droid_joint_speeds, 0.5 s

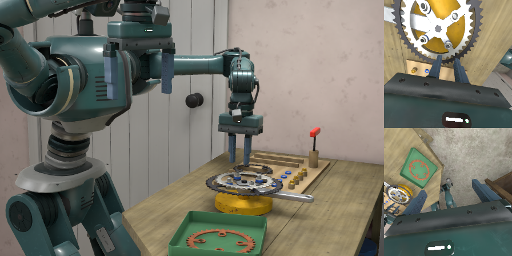R joints 146 57 -128 83 -64 105 -137, 435 -400 1206, 0 1 -100, -39 -92 -1, 110. L joints 92 33 -95 103 91 -86 -20, 443 107 962, 0 -1 -100, -100 0 0, 29. Torso joints 408. Base. Camera 945 -1261 1339, -42 89 -20, 90 43 1

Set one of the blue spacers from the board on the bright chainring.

[0.00, 0.01, 0.00, 0.01, -0.01, 0.00, 0.01, 0.00, -0.05, 0.30, -0.04, -0.36, -0.02, 0.03, -0.66, 0.74, 0.004, 0.000, 0.000, 0.000]
